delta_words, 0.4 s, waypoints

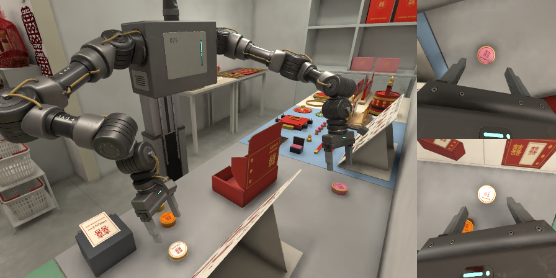R -130 470 459, 27 96 -11, -38 0 -92, 84. L 475 470 731, 11 96 -27, -93 0 -37, 84. Base. Camera 577, -2 43 90, 100 4 0

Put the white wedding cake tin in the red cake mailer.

R down 13 L down 13 B500500500
